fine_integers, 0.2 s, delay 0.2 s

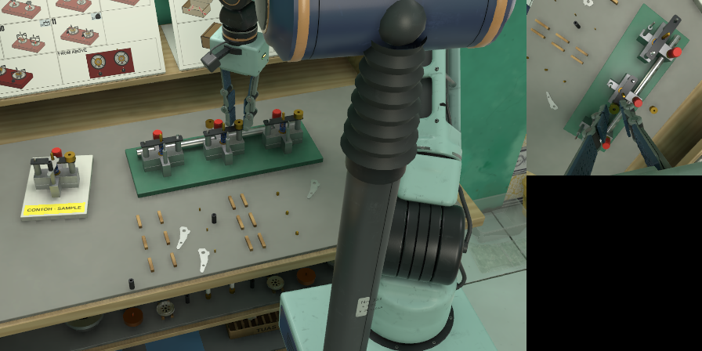R 560 123 106, 0 0 -100, 60 80 0, 25. Camera -565 379 979, 72 -20 -66, -24 -97 2
56038,12270,10617,-9950,-29750,-33,2481

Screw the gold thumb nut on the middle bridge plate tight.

56036,12270,10617,-11789,-29072,-41,1381
